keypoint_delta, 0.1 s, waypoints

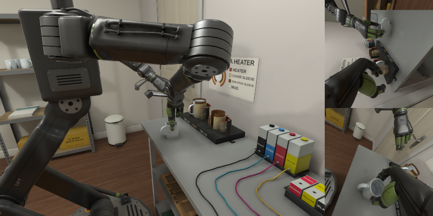R 27 333 739, 0 100 1, 2 -1 100, 50, tips 15 13 125, 23 78 126, 6 77 125, -10 40 59, -21 39 54. L 42 272 989, 67 70 24, -34 0 94, 30, tips 15 -24 124, 23 -69 126, 6 -69 125, -10 -40 66, -22 -39 60. Base. Camera 394, -2 32 95, 100 5 0

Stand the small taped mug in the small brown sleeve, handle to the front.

R500492500500500514500500486t501520497i499490498m500490498r500501498l500500499 L500500500499500505501501496t500500500i500500500m500500500r500500499l500500499 B500500500
